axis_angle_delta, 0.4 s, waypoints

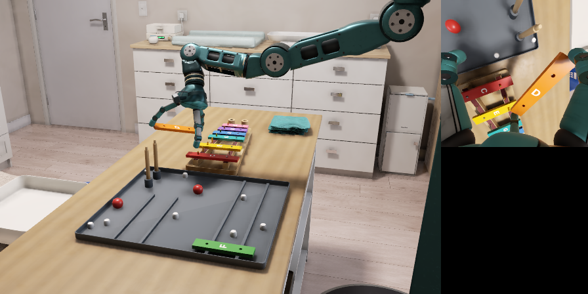R 630 235 910, 20 20 -96, 87 -49 9, 148, tips 0 -93 145, 86 50 143, -86 50 142. Base. Camera -165 1290 1366, 49 -79 -35, -85 -53 0

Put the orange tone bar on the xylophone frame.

position: -3.8 -3.5 -1.8; rotation: 0.10 0.48 -0.87 30.7; thumb: 0.0 0.0 0.0; index: -0.9 -0.6 0.5; middle: 0.8 -0.5 0.5
base: 0.0 0.0 0.0
